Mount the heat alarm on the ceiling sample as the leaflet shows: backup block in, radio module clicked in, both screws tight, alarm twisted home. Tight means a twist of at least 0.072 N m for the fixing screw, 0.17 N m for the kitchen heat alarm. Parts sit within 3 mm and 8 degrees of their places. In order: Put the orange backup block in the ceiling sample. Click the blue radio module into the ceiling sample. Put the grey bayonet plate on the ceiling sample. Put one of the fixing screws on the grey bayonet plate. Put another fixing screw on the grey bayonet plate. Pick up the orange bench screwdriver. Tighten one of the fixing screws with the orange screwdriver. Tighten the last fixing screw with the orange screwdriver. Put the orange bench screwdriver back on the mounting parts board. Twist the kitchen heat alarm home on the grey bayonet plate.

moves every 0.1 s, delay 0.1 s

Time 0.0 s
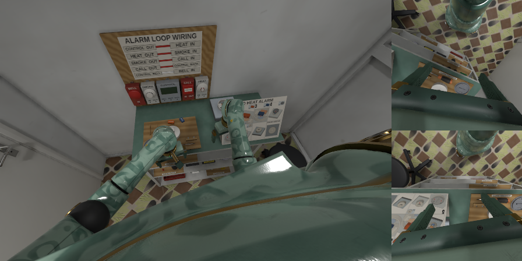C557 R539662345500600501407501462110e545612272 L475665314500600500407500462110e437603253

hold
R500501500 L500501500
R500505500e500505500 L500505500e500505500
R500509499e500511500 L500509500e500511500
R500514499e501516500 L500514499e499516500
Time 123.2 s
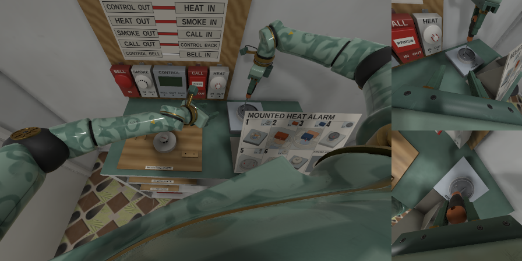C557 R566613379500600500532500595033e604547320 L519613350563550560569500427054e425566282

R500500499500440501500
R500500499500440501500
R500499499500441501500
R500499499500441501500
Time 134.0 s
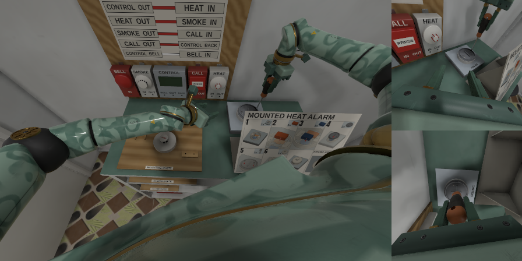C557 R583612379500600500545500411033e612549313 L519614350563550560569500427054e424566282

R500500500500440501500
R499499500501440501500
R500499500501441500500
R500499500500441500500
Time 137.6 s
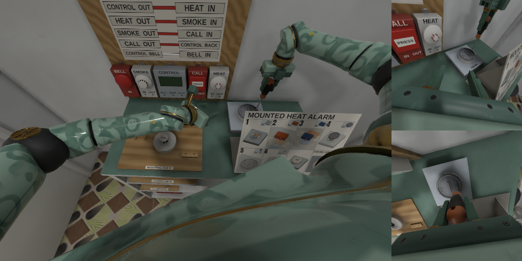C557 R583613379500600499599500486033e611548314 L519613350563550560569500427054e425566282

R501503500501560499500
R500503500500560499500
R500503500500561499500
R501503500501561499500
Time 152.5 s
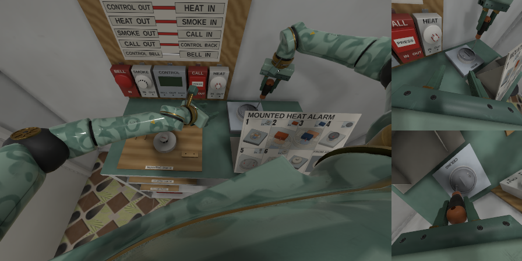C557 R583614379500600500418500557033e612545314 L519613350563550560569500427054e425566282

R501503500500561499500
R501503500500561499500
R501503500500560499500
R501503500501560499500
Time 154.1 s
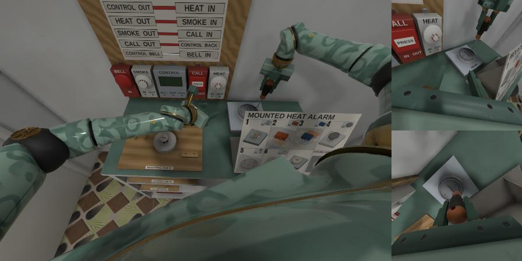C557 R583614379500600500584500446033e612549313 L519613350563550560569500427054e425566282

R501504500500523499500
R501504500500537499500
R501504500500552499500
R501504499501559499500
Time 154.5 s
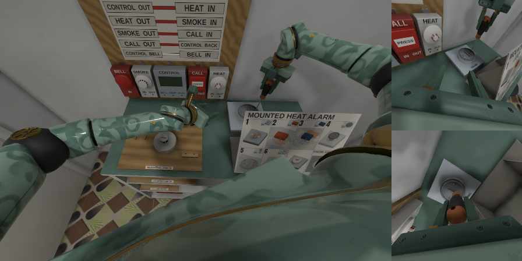C557 R583614379500600500551500414033e612550313 L519613350563550560569500427054e425566282

R501504499501560499500
R501504500500560499500
R501503500499556499500
R501498500500536499500
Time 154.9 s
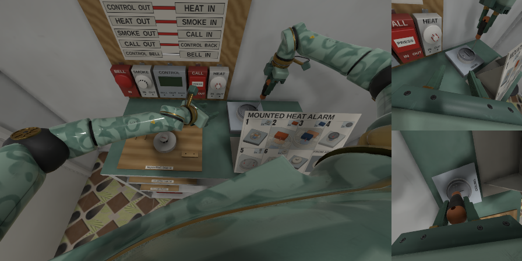C557 R583614379500600500467500406033e612552313 L519613350563550560569500427054e425566282

R501493499500510499500
R501493500500479499500
R500497499500454500500
R499499500500443501500
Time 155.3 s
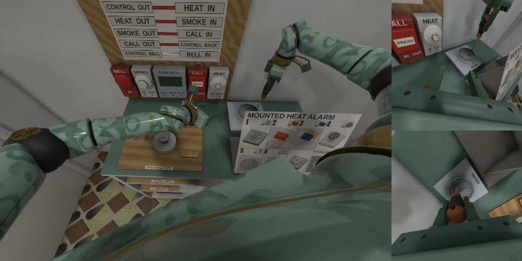C557 R583612379501600500470500405033e612551312 L519613350563550560569500427054e424566282

R500499500500440501500
R500499500500440500500
R500500500500441500500
R500499500500441501500
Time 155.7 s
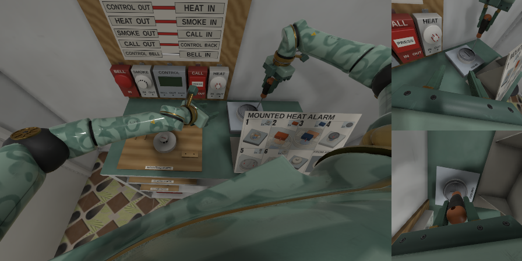C557 R583612378500600500546500411033e612550312 L519614350563550560569500427054e424566282

R500499500500440501500
R500499500500441500500
R499500500500441500500
R499500500500440501500
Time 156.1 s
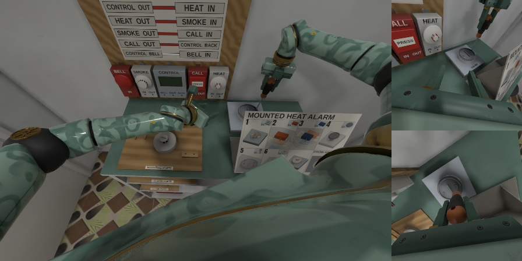C557 R583613379501600500600499490033e612548313 L519614350563550560569500427054e424566282

R500500499500440501500
R500499500500441501500
R499499499500441500500
R499499499500440500500
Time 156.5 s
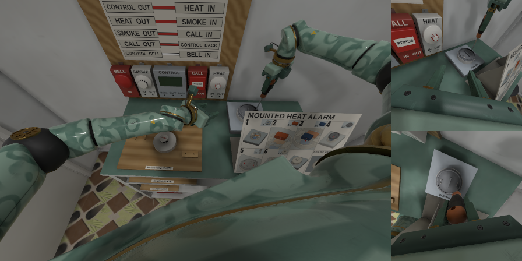C557 R583613379500600500578500563033e612547313 L519614350563550560569500427054e425566282

R500499499500441501500
R500500499499441501500
R500500499500441500500
R500500499500440500500
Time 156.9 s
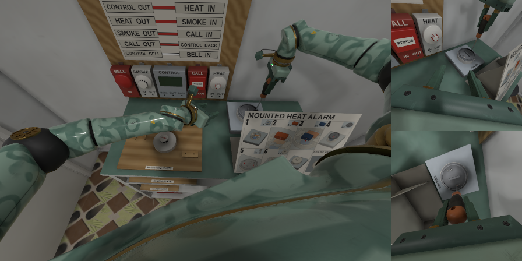C557 R583613379500600500488500599033e612545313 L519614350563550560569500427054e424566282

R500499499500441500500
R500499499500441500500
R500500499499445500500e499494502
R500503500499465500500
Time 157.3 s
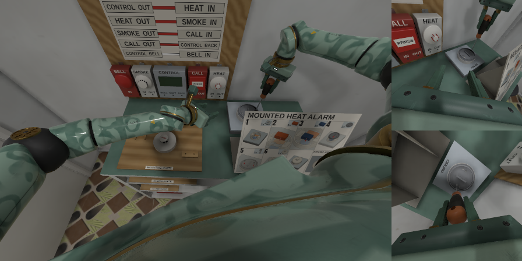C557 R583613378500600501416500554033e612544314 L519614350563550560569500427054e424566282

R500506500500487500500
R500506499
hold
hold
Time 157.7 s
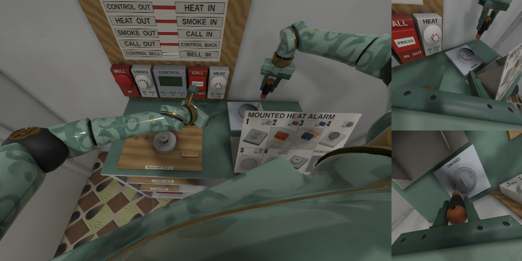C557 R583613379501600501406501535033e612543315 L519613350563550560569500427054e425566282

R500502500
R500499500
R500498499
R499498499
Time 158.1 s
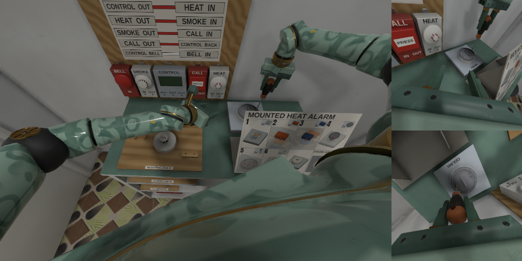C557 R583613378501600500406500535033e612543314 L519613350563550560569500427054e424566282

R499499499
R499501500
R500504500
R500505499
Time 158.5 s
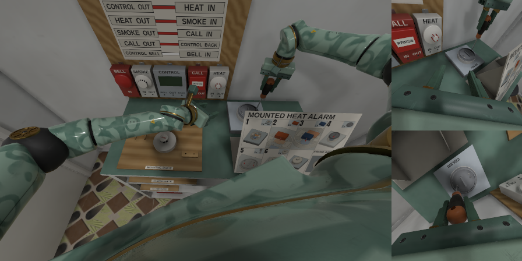C557 R583613379500600500406500535033e612543314 L519613350563550560569500427054e424566282

hold
hold
R501503500
hold
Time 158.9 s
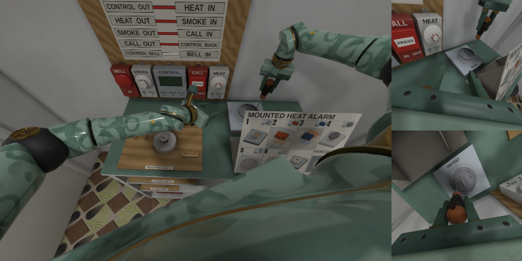C557 R583614379500600501406500535033e612543314 L519613350563550560569500427054e425566282

R500503500500504500500
R500503499500524500500
R501503500500547500500
R501503500500558500500
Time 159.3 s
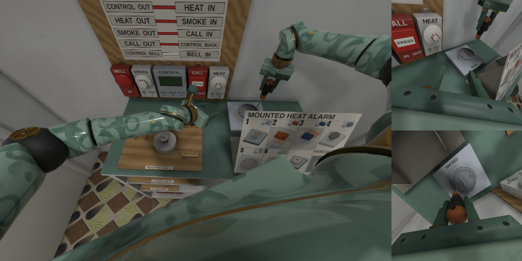C557 R583614379500600500418500557033e612544314 L519613350563550560569500427054e425566282

R500503500500560500500
R500503500500560499500
R500503500500560500500
R501503499501560500500
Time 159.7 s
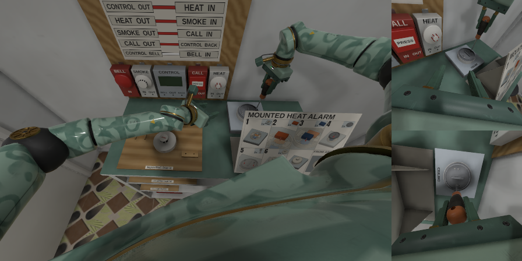C557 R583614379500600500481500598033e611545314 L519613350563550560569500427054e425566282

R501503499501560500500
R501503500500560500500
R500504500500560500500
R500504500500560499500
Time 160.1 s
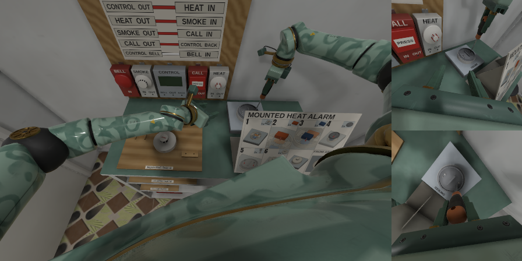C557 R583614379500600500564500577033e612546314 L519613350563550560569500427054e424566282

R501504500500560499500
R501504500500560500500
R501504499500560500500
R501504499500561499500
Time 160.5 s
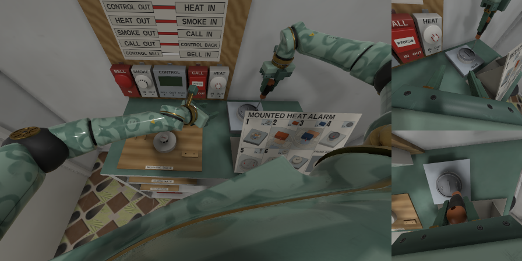C557 R583614379500600500600500498033e612548314 L519613350563550560569500427054e425566282

R500504499500561499500
R500504499500560499500
R501504499500557499500
R501504500500544500500
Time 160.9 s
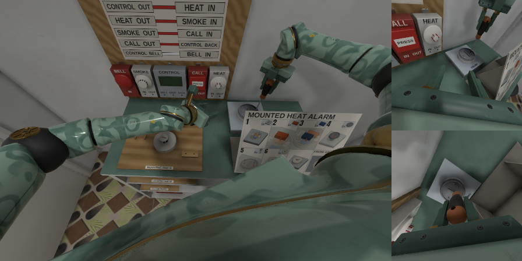C557 R583614379500600500561500421033e612549313 L519613350563550560569500427054e425566282

R501504500500529500500
R500504500500522499500
R500504499500520499500
R500504499500520499500
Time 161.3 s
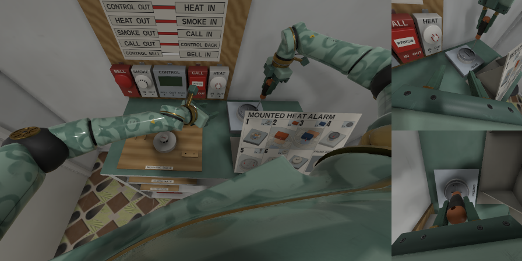C557 R583614379500600500515500401033e612551313 L519613350563550560569500427054e425566282

R501504500500523500500e499500501
R501504500500537500500e499500501
R500503500500547499500
R500498499500534499500
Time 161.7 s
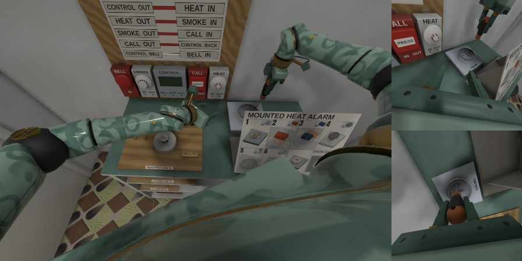C557 R583614379500600501475500403033e612551313 L519613350563550560569500427054e425566282

R500494500500509500500
R501493500500478500500
R500496499500453500500
R500499499500443500500
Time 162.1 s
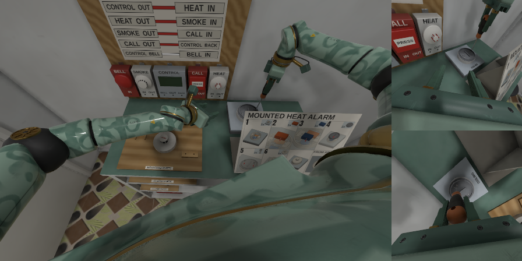C557 R583613378500600501461501408033e612550312 L519614350563550560569500427054e424566282

R500499500500441500500
R500499500500441500500
R500499500500441500500
R500499500500441500500
